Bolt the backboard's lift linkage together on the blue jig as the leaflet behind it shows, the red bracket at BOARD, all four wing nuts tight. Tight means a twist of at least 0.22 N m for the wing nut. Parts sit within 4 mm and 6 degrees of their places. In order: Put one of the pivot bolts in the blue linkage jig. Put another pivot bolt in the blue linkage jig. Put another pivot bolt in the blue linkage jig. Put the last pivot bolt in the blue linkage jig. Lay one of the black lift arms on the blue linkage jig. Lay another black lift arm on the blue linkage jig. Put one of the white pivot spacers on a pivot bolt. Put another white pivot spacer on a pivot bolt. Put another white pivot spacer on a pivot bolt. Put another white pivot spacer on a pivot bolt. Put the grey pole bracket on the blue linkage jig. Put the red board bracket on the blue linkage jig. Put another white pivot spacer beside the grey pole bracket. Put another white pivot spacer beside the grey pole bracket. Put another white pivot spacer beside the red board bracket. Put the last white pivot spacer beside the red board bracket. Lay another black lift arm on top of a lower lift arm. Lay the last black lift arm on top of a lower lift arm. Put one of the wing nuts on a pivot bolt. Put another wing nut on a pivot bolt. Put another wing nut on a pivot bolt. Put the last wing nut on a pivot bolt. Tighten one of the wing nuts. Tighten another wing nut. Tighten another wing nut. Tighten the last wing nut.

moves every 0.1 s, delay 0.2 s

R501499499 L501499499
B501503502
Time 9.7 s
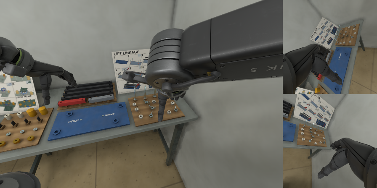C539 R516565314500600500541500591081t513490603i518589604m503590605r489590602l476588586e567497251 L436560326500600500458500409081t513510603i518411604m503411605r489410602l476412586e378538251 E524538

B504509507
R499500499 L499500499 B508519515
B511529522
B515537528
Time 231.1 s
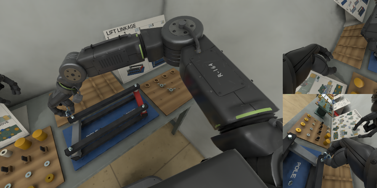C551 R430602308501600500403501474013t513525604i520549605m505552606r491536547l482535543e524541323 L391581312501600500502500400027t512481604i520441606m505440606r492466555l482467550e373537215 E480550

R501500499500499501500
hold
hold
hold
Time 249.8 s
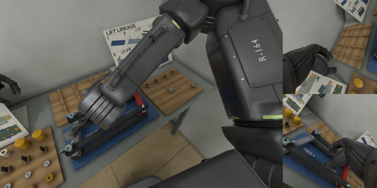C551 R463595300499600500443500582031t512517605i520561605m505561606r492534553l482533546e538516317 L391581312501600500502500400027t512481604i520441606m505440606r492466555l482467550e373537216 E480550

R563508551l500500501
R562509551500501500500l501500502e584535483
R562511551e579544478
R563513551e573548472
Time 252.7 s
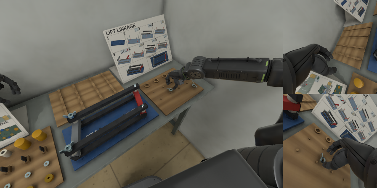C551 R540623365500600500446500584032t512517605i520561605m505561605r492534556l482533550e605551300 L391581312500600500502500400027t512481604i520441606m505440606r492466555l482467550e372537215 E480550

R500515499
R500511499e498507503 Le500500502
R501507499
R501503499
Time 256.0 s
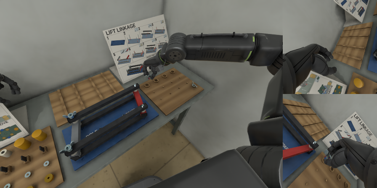C551 R506598356501600500425501566013t512526604i520550605m505553605r492535548l482534543e591542312 L391581312500600500502500400027t512481604i520441606m505440606r492466555l482467550e372537215 E480550

R481517494500494501500t502515495
R494514497
Rt502512496i498494498m500494497
Rt501509497i498495498m500495498
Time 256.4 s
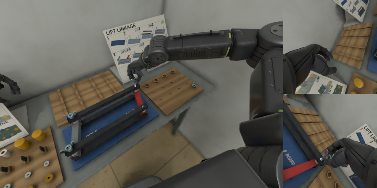C551 R491601352501600500419501558013t512526604i521550605m505553605r492536547l482535543e581541318 L391581312500600500502500400027t512481604i520441606m505440606r492466555l482467550e373537215 E480550

hold
Rt501510497
hold
hold
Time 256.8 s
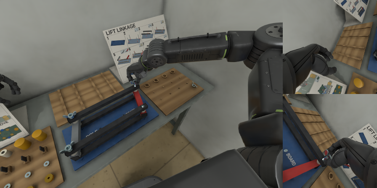C551 R491603352500600500418500557014t512526604i520550605m506553605r492536547l482535543e580542318 L391581312500600500502500400027t512481604i520441606m505440606r492466555l482467550e372537215 E480550

hold
Rt502512497
hold
Rm499494498
hold
Rt501512496i499494498
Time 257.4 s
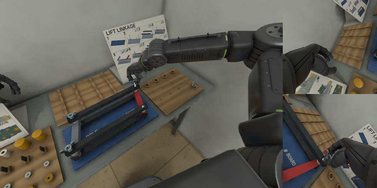C551 R491603352500600500418500557014t512526604i519551605m506553605r492536547l482535543e581542318 L391581312500600500502500400027t512481604i520441606m505440606r492466555l482467550e372537215 E480550

Rt501513496
hold
Ri499493498
hold
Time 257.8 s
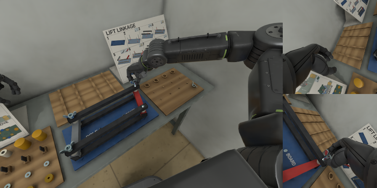C551 R491603352500600500418500557013t512526604i519551605m505553605r492536547l482535543e581542318 L391581312500600500502500400027t512481604i520441606m505440606r492466555l482467550e372537215 E480550

hold
R501500500
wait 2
R501499499
hold
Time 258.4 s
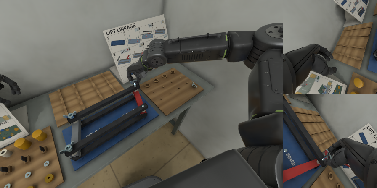C551 R491603352500600500418500557013t512526604i520551605m505553605r492536547l482535543e581542318 L391581312500600500502500400027t512481604i520441606m505440606r492466555l482467550e372537215 E480550

hold
R501502498
R501504497
R501506497
R500506498
R500506499
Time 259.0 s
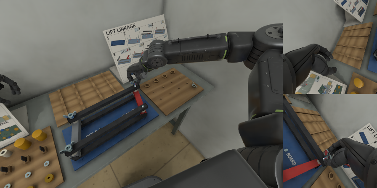C551 R491604352500600500418500557013t512526604i520551605m505553605r492536547l482535543e581543318 L391581312500600500502500400027t512481604i520441606m505440606r492466555l482467550e372537215 E480550

R501505499
hold
R501501499
hold
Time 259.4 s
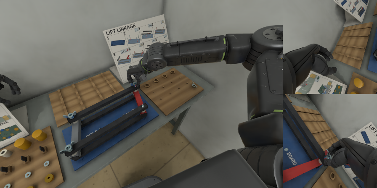C551 R491606351500600500418500557013t512526604i520551605m505553605r492536547l482535543e580544318 L391581312500600500502500400027t512481604i520441606m505440606r492466555l482467550e372537215 E480550

hold
R501500499500511500500m500493497
R501500500500524500500
R500500500500539500500t501513496
R500500500501549500500t503514496m500492497e477499510
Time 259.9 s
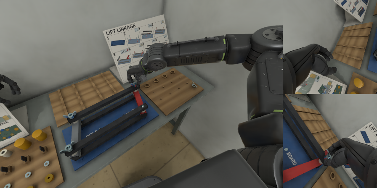C551 R491606351500600500419500559013t512526604i520550605m505553605r492536547l482535543e580544319 L391581312500600500502500400027t512481604i520441606m505440606r492466555l482467550e372537215 E480550

R500500500501555500500i499494498
R500500500501558500500e457486513
R500500500501558500500e445473511 Le501496502
R500500500501559500500e436459506
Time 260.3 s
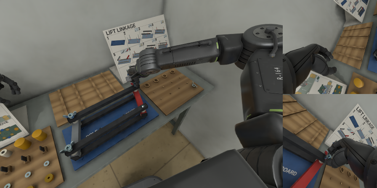C551 R491606352500600499459501591013t510527604i520550605m505553605r492536547l482535543e574544321 L391581312500600500502500400027t512481604i520441606m505440606r492466555l482467550e372537216 E480550

R501500500500559499500e429453499
R502499501501556499500e429455492
R502499501501540499500e448469491
R502499500501522499500
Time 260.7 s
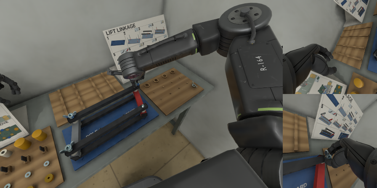C551 R491607352499600499525501597012t510527604i520550605m505553605r492536547l482535543e555533324 L391581312500600500502500400027t512481604i520441606m505440606r492466555l482467550e372536215 E480550

Rt505514496
hold
hold
hold
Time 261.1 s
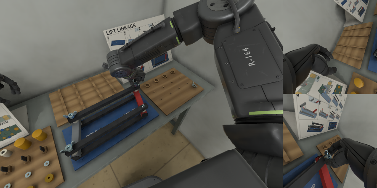C551 R491606352499600501557500582013t510527604i520550605m505553605r492536547l482535543e543525322 L391581312501600500502500400027t512481604i520441606m505440606r492466555l482467550e373536215 E480550

Rt502507498i499497499m500496498e497497499
R501499500t499500500i500499500m500499500
R501498500t500499500i500501500m500501500e494493497
R502494499t500499500i500502500m500502500e494489495
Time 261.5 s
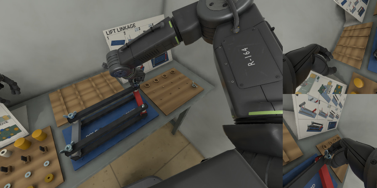C551 R491606352500600500557500582013t511526604i520550605m505553605r492536547l482535543e543524321 L391581312501600500502500400027t512481604i520441606m505440606r492466555l482467550e373536215 E480550

R503478500t501498500i500503500m500502500e493473487
R507461504500501500500t500498500i500503500m500503500e497461479
R523459518500504500500t501493500i500509500m500507500r500500502l500499503e511466482
R542469533500507500500t501494500i500508500m500505500r500499503e527482490
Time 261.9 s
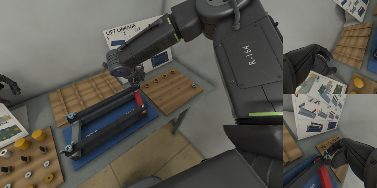C551 R491606352500600500557500582017t511524605i520552605m505555605r492536547l482535543e541520319 L391581312501600500502500400027t512481604i520441606m505440606r492466555l482467550e373536215 E480550

R559485542500510500500r500498506l500499505e538498499
R569497543500510500500e544510504
R573506539500510500500t501500500r500500503
R575511533500510499500r500500503l500500501
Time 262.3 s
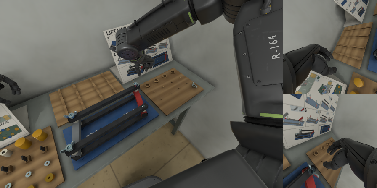C551 R502593361500600500563500578031t512518605i520560605m505561605r492535550l482534546e548512315 L391581312501600500502500400027t512481604i520441606m505440606r492466555l482467550e373536216 E480550

R577516526500510499500r500500502l500500501
R579519520501510499500e550526498
R580523514501510500500r500500501l501499502e553531496
R579527508501510500500e554535492
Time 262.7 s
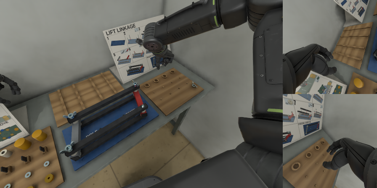C551 R527596373499600500571501570031t512518605i520561605m505561605r492534554l481534548e564517316 L391581312501600500502500400027t512481604i520441606m505440606r492466555l482467550e372537215 E480550

R578530501500510499500l501500501e551536489
R575534495500510499500e548536485
R568538490500510499500e541536485
R557540487501509500500e535537485
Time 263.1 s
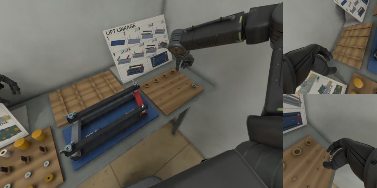C551 R553605377499600500579501561031t512518605i520561605m505561605r492534555l482533550e582527313 L391581312501600500502500400027t512481604i520441606m505440606r492466555l482467550e372536215 E480550

R539537489501507500500e524534490
R523531492e513525495
R510519495500503499500e504517500
R504509497e500507501
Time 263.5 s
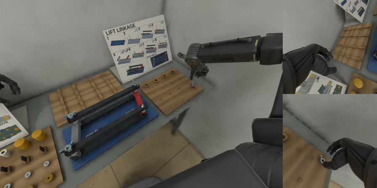C551 R573618374499600500585501553031t512518605i520561605m505561605r492534555l482533550e595540308 L391581312500600500502500400027t512481604i520441606m505440606r492466555l482467550e372536215 E480550

hold
R500500499
hold
hold
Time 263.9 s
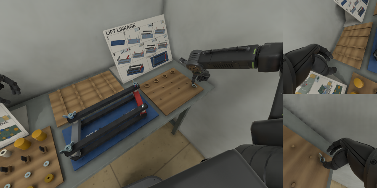C551 R576623373500600500586500551031t512518605i520561605m505561605r492534555l482533550e597544307 L391581312500600500502500400027t512481604i520441606m505440606r492466555l482467550e372536215 E480550

hold
R499506499500498500500e501506500
R498513499500496500500e501512501
R499517499e500514502
R499517499e498511503
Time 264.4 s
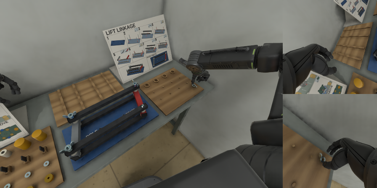C551 R576624373500600500586500551031t512518605i520561605m505561605r492534555l482533550e597544308 L391581312500600500502500400027t512481604i520441606m505440606r492466555l482467550e372536215 E480550

R500515500e498511503
R500512500
hold
R500503499
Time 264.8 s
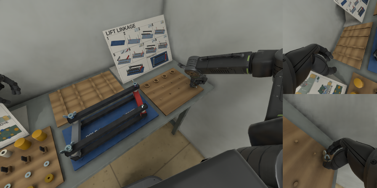C551 R575630373500600500584500554031t513518605i520561605m505561605r492534555l482533550e596549308 L391581312500600500502500400027t512481604i520441606m505440606r492466555l482467550e372536215 E480550

hold
hold
Rt500503500i500497500m500498500
R500500499t500505500i500495500m500495500
Rt500505500i500495500
